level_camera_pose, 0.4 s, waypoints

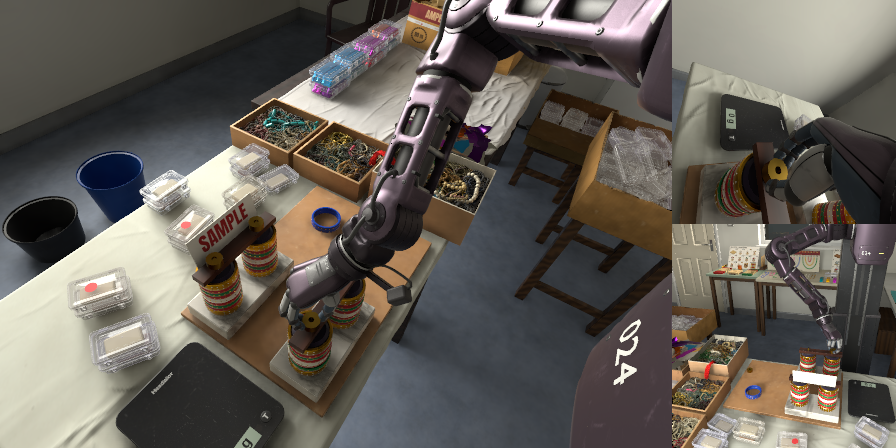R 1 518 286, 0 100 0, -96 0 -26, 20, tips 12 21 104, 20 54 105, 5 54 104, -8 35 47, -18 35 43. Base. Camera 693, 6 73 68, 100 -8 0
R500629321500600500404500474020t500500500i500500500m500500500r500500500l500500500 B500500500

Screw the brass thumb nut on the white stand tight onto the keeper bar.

R501629321500600500407499538005t504514496i500493498m500498499r500501499
